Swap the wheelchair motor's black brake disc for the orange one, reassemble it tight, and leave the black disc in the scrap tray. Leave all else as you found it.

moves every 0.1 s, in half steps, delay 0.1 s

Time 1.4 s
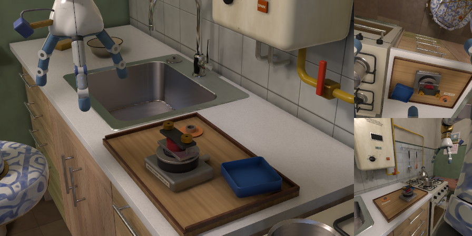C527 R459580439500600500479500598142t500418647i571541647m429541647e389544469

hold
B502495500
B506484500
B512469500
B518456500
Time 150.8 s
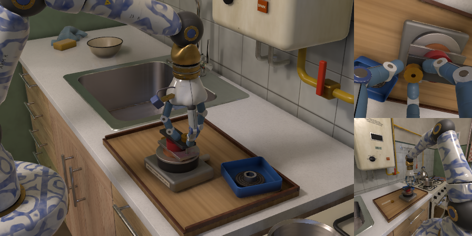C527 R504635492500600500464500593031t500477647i521512646m479512647e430547469

R500500500500390500500
R500500500500390500500
R500500500500392500500
R500500500500396498500t500503500i498499500m503498500
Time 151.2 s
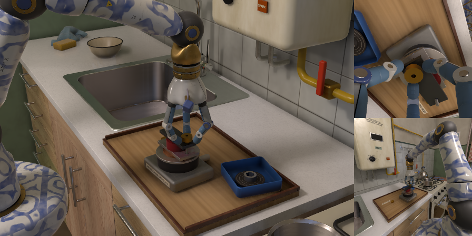C527 R504635492500600500408500539031t500477647i521512646m479512647e431547466

R500500500500418500500t500505500i496498500m505497500
R500500500500444500500t500505500
R500500500500472500500t500505500i496498500m505497500
Rt500502499i497498499m504498498
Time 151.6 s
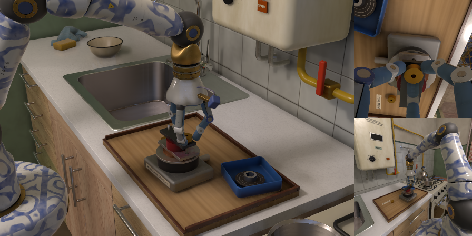C527 R504635492500600500402500480024t500481647i518511647m482510647e432548463

R500500500500498500500t500507496i491494495m511494494
R500500500t500510495i488492493m514493492
hold
R500498500500508500500
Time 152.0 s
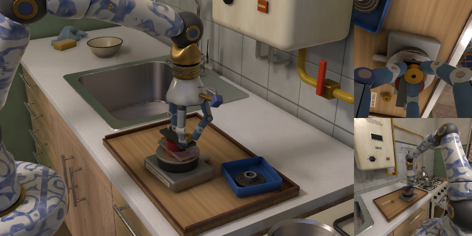C527 R504635492500600500403500476021t500482646i517510646m483509646e432548463

R500498498500546500500i488493494
R500498498500588500500
R500498500500612500500t500510495i486493493m514491492
R500498500500614500500t500512495i484493492m515490492
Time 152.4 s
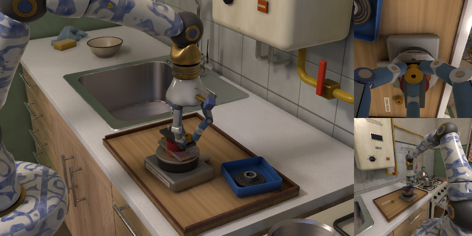C527 R504635492500600500400500508021t500482646i517509646m484510646e432548464

R500498500500614500500t500513494i483492491m517490491
R500498500500614500500
R500498500500616500500
R500498500500616500500m516489491
